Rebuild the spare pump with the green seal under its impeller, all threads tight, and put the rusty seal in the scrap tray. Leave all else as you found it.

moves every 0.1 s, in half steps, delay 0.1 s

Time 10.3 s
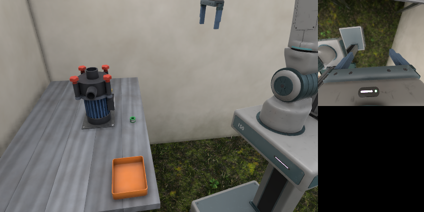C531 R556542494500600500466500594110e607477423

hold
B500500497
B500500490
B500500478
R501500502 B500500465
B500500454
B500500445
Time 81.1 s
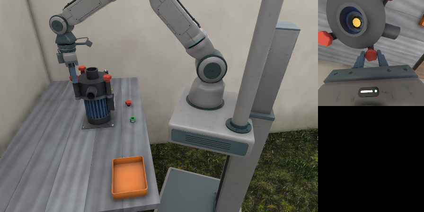C531 R408595460500600500565500424036e488501455

R500500500500378500500
R500500500498378500500
R500500500498378500500
R500500500500376500500
R500500500500376500500
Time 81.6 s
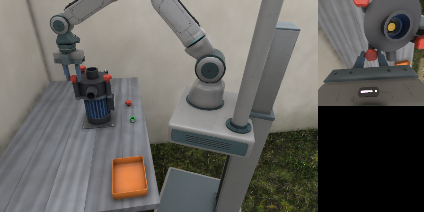C531 R408595460500600500598500519036e489501463

R500500500498378500500e501508539
R500500500500378500500
R500500500500378500500
R498498500500376500500
R498498499500376500500e499514539
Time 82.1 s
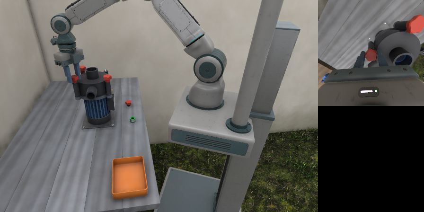C531 R408595460500600501530500595036e489503471

R498498499498378500500
R498498499498378500500
R498498499500378500500
R498498499500376500500
R498498499498376500500
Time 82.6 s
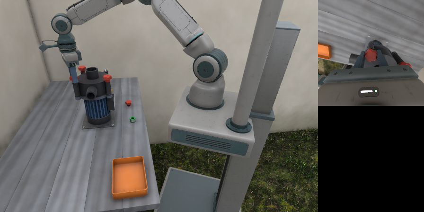C531 R408595460500600500431500573036e489507480

R498498499498378500500e499524539
R498498499500378500500
R498498499498378500500
R498496499498376500500
R498496499500376500500e496530534
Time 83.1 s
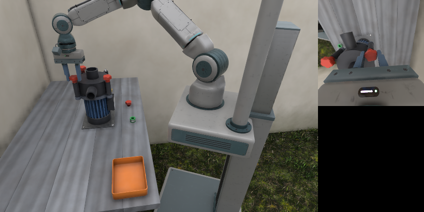C531 R408596460500600500403500475036e488513489

R498496499499378502500
R498496499498378500500
R498496499500378502500
R498496499499378502500e496532528
R498494499498376500500
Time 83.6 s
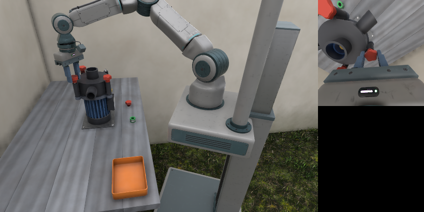C531 R408596460500600500475500403036e487521496

R498492499499376502500
R498488499499402502500
R500492500500448500500
R500494500
hold
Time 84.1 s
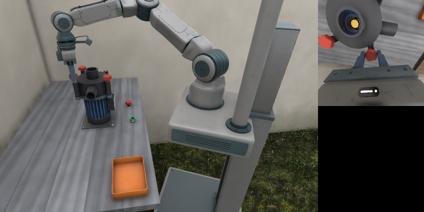C531 R408594460500600500540500408036e486525499

hold
hold
R500476502500514500500e504494501
R506452509500530500500
R524436533500556500500
R544442564500580500500
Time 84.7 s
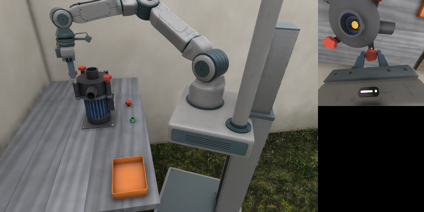C531 R409588461500600500527500404036e490520499

R563456594500600500500
R575476610500612500500
R580496617500616498500e599448526
R581510619500618498500e591456520
R579524617500618498500e583462512
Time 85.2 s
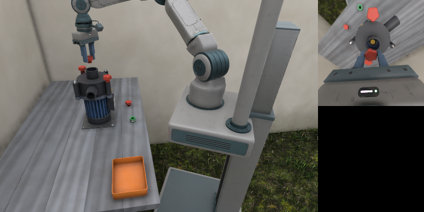C531 R426580486500600500440500420036e513506505

R576534616500616500500e573466504
R575550610500616500500e558476503
R571564605500616500500e542486503
R563582596500618498500e522498507
R557596585500618498500e505508511
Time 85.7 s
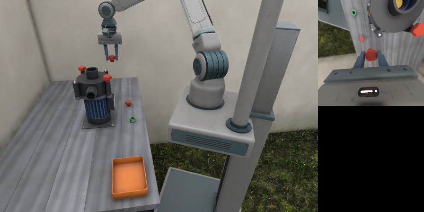C531 R445592514500600500400500510036e526501506

R547612571500618498500e488518517
R541622560500616500500e474528520
R533628546502616500500e459536520
R525634535502616500500
R516632525500612500500
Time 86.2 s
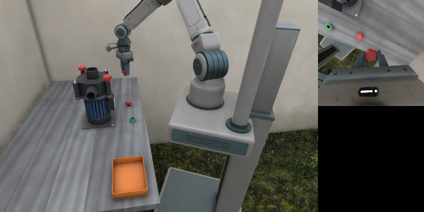C531 R455622530500600500456500590036e519508512

R512626518500606500500
R509606510500590500500
R503586503500572500500
R500564500500548500500
R500550500500528500500
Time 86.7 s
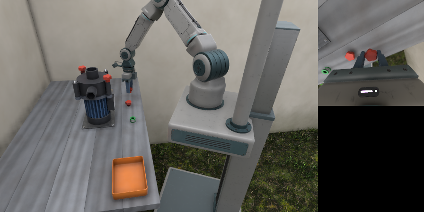C531 R458650533500600500533500594036e505521513

R500538500500512500500
R502528500
R500516500
hold
hold
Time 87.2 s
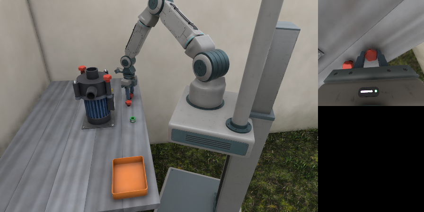C531 R458657533500600500541500591036e502524514

R500500500500500500500
hold
hold
hold
R500500500500500500518
hold
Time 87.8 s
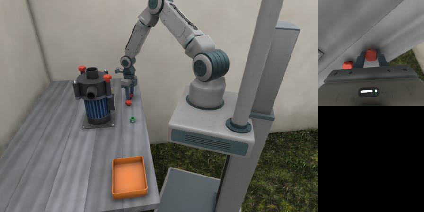C531 R458657533500600500541500591036e502524514

hold
hold
hold
R500484500
R500462500
R500432500500520500500
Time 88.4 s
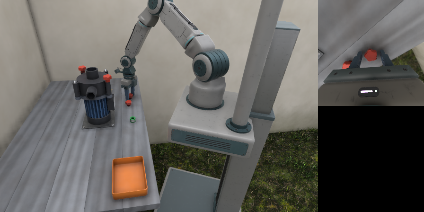C531 R458655534500600500541500591054e503522513

R498410499500546500500
R493388496500572498500
R489372490500590498500
R482364486500600498500
R474364477500600500500
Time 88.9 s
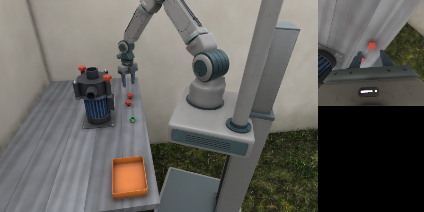C531 R456629532500600500582500557054e507504499

R462370470500600500500e509444424
R452376462500602498500e504456427
R439388450500602498500e492470432
R427400441500602500500
R416416429500602500500
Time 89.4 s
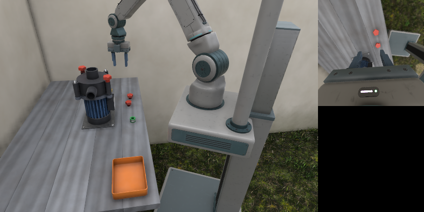C531 R445597522500600500596500473054e507493480

R409432425500602500500
R399452419500602498500
R396466415500600500500
R401482420500594500500
R413494428500584500500
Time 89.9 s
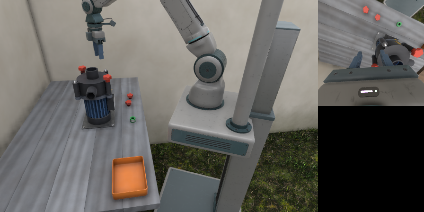C531 R420583502500600500541500409054e495497467

R434516445500572500500
R455534463500558500500
R478548483500538500500
R490552494
R500548500500504502500e491510506
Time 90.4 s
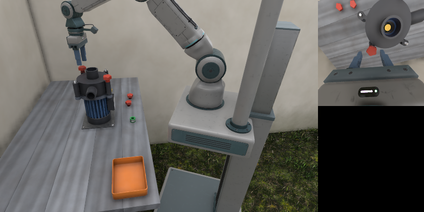C531 R408589492500600500492500400054e485505462

R502540500e494508508
R502524500e495506505
R500510500500500500500e497504503
hold
hold
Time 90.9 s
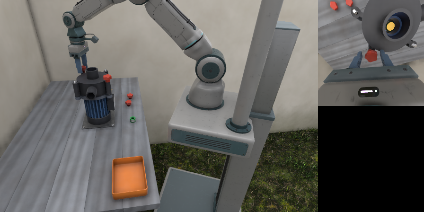C531 R408596492500600500491500400054e484506463

hold
R498500500
R498500499500500500473
hold
hold
hold
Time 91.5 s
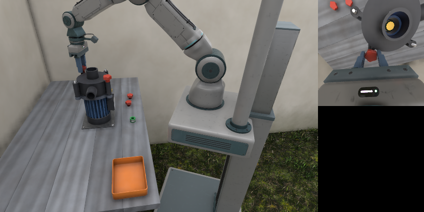C531 R407596492500600500491500400036e484506463

R500500502500492500500
R500500502500450500500
R500500500500404500500
R500500500500378500500
R500498500500372500500
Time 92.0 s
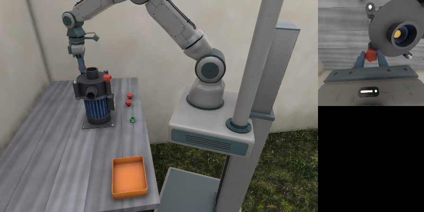C531 R407596492500600500544500410036e485506466

R500498500500372500500
R500498500499372502500
R500498500498372500500e511502539
R500498500498370500500
R500498500498370500500
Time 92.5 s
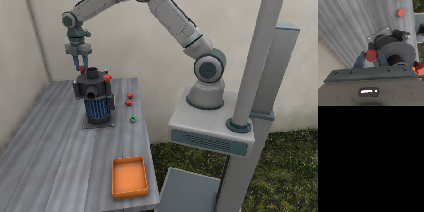C531 R407596492500600501600500500036e487506474

R500498500498372500500
R502498500498372500500
R502498500498372500500
R502498500498372500500e511510539
R502498500498372500500
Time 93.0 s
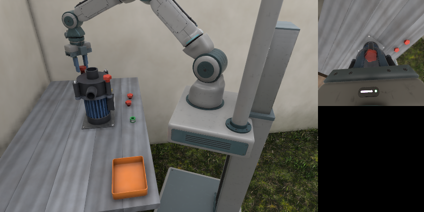C531 R407597492500600501544499590036e489508482

R502498500498370500500
R502496500498370500500
R502496500498372500500
R502496500498372500500
R502496500498372499500e505522540
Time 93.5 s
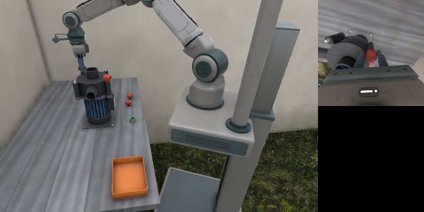C531 R407597492499600501439499579036e491511490

R500496500498372499500
R500496500500372500500
R500496502500372500500
R500496502500372500500
R500496502500372500500e503528532
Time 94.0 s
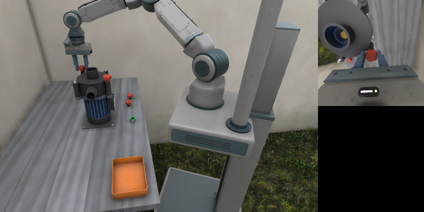C531 R407597492500600500402500480036e493516498

R500496502500370500500
R499494502500370500500
R499494502500372500500
R498494500500380500500
R498494500500420502500
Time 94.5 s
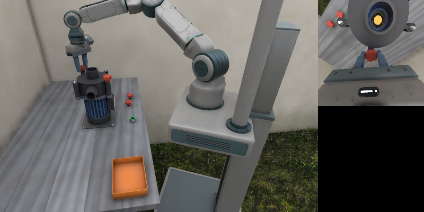C531 R407597492500600500473500404036e493523505

hold
hold
hold
R500500500500500500500
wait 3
R500500500500500500511
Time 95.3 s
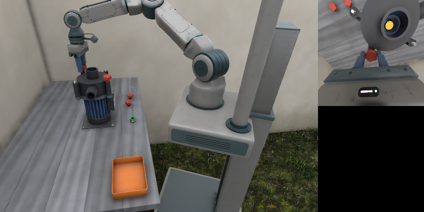C531 R407597492500600500489500401036e493523506

hold
hold
hold
R500498500500520500500
R500496500500562500500
R498496500500602500500
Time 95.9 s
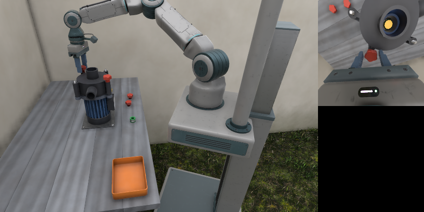C531 R407596492500600500471500404047e493522505

R498498500500618500500
R500500500500622500500e499478478
R502500500500622500500
R500500498500622500500
R500498500500622498500
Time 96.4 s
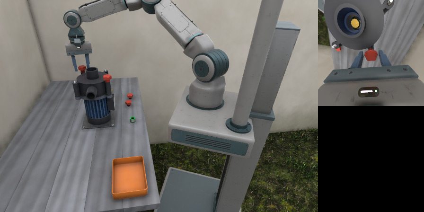C531 R407596492500600500403500477047e493516498

R500500500500622498500
R500500502500622498500e496484474
R500500500500622500500
R500500500500622500500
R502500500500622500500
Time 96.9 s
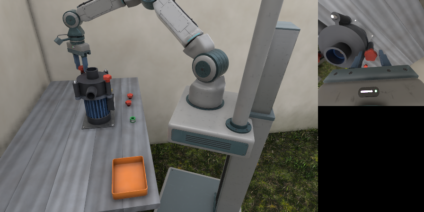C531 R407596492500600500432500574047e491511491

R500500500500622498500
R500500500500622498500
R500500500500622498500e494490473
R502500500502622500500
R502500500502624500500
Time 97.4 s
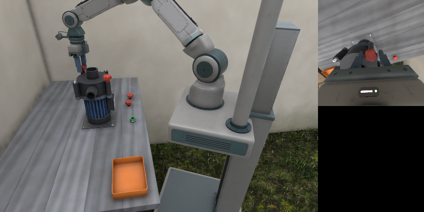C531 R407596492500600500531500595047e490508483

R500500498500622500500
R500500500500622500500
R500500502500622500500e492496475
R500500500500622500500
R500500500500604500500
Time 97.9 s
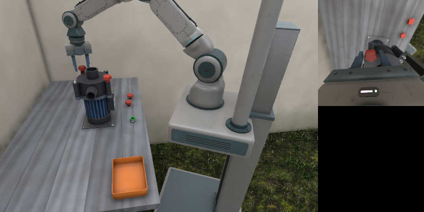C531 R407596492500600500598500518047e488506475

R500500500500562500500
R500500500500522500480
hold
hold
hold
R502500501500482500500
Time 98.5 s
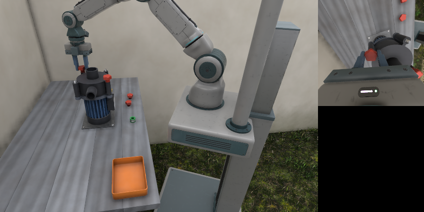C531 R407596492500600500600500491036e487506473

R500500502500436500500
R500498500500396500500
R500498500500376500500
R500498500500374500500e511508537
R500498500500374500500
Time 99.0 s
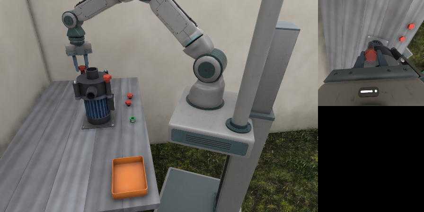C531 R407596492500600500575500567036e489507479

R500498500500374500500
R500498500500374500500
R500498500500374500500
R500498500500374500500
R498498500498374500500
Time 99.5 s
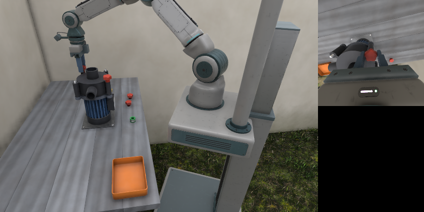C531 R407596492500600501475500597036e490510486

R498498500498374500500e507518537
R498496500498374500500
R498496500498374500500
R498496500498374500500
R498496500498374500500
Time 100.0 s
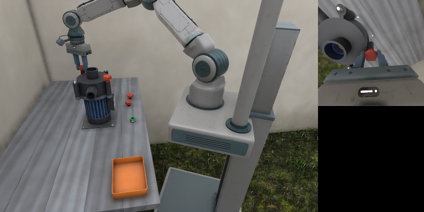C531 R407596492500600500403500522036e492514494

R498496500498374500500e506524536
R498496500498374500500
R498496500498374500500
R498496500499374502500
R498496500499374502500e504528528
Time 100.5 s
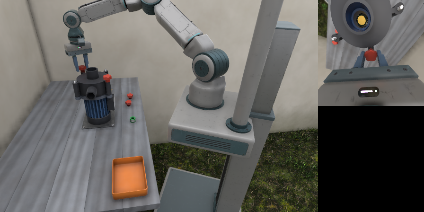C531 R407596492500600500435501424036e493519502

R498496500499374502500
R498496500499392502500
R498496500499436502500
hold
hold
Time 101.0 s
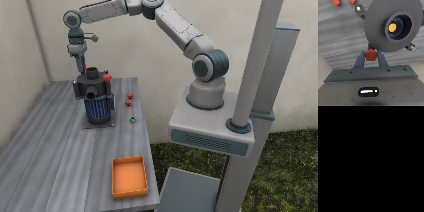C531 R407596492500600500502500400036e493524506

R500500500500500500500
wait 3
R500500500500500500511
hold
R500500500500502500500
R500498500498532500500
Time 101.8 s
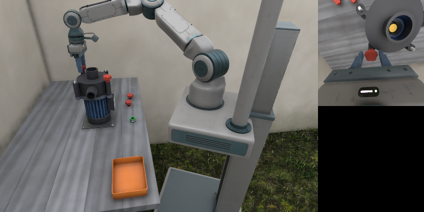C531 R407596492500600501502501400047e493524506

R500496500498576500500
R500496500500610500500
R500498498500622500500
R500500500500624500500e498478476
R500500500500624498500
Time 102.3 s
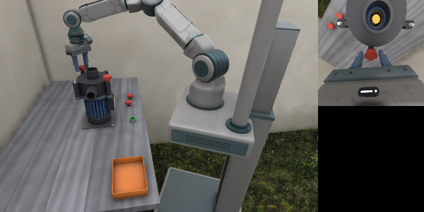C531 R407596492500600500433500426047e493518500

R500500500500624498500
R500500500500624500500
R502500500500624500500
R502500500500624500500e496482474
R500500500500624498500
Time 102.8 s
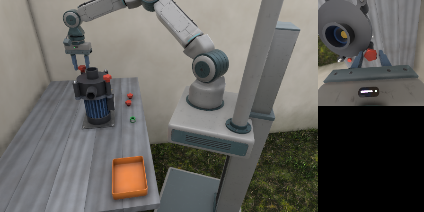C531 R407596492500600500403500524047e492513493

R500500500500624498500
R500500500500624500500
R500500500502624500500
R502500500500624498500
R500500500500624500500e494490475
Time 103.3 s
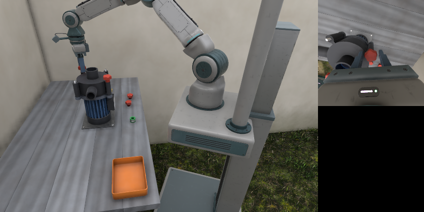C531 R407596492500600500476500597047e490509485

R500500500500624500500
R502500500500624500500
R500500500500624500500
R502500500500624498500
R500500500500624498500
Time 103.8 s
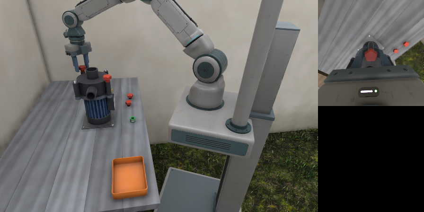C531 R407596492500600500574500567047e488507477

R500500500500622500500
R500500500502594500500
R502500500500548500480
R500500500
hold
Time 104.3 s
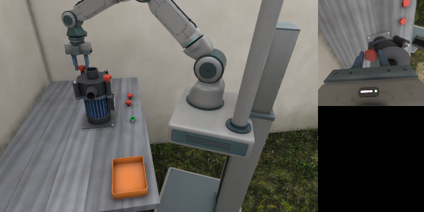C531 R407596492500600500600500498036e487506472

hold
hold
R500500502500470500500
R500500502500422500500e508502527
R500500502500386500500
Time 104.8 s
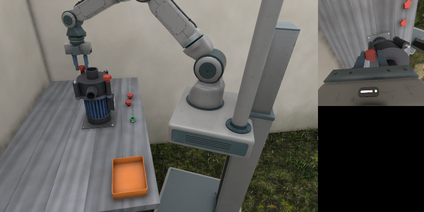C531 R407596492500600500598500522036e487506474

R500500502500376500500
R500500500498374500500
R500500500498374500500
R500500500498374500500
R500498500498374500500
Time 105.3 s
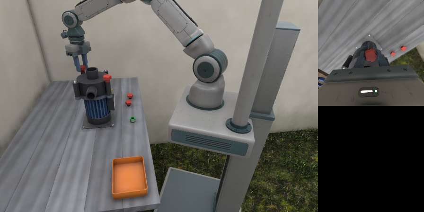C531 R407596492500600500526499597036e489508482

R500498500498374500500e509514537
R500498500498374500500
R498498500498374500500
R498498500498374500500
R498498500498374500500
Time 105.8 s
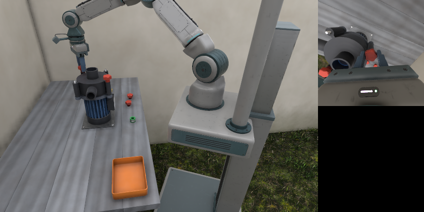C531 R407596492500600501426500568036e491511490

R498498500498374500500e507522537
R498498500498374500500
R498498500498374500500
R498498500498374500500
R498496500498374500500
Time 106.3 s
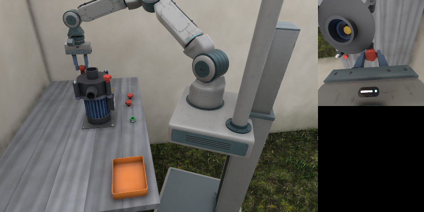C531 R407596492500600500406500465036e492516498

R498496500500374500500
R498496500500374500500e503528530
R498496500498374500500
R498496500499374502500
R498496500500404502500
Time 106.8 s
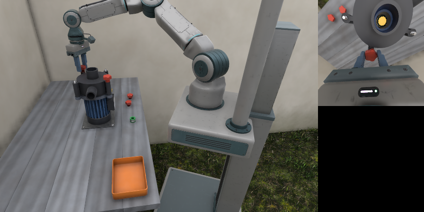C531 R407596492500600500488500401036e493523505

R498496500500450500500
hold
hold
R500500500500500500500
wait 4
R500500500500500500511
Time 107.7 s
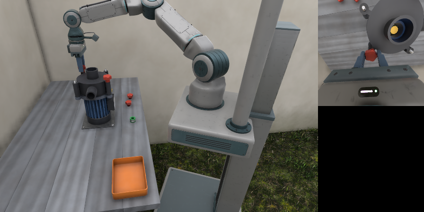C531 R407596492500600500510500401036e493524506

hold
hold
hold
R500500500500524500500
R500498500498570500500
R498496500500608500500
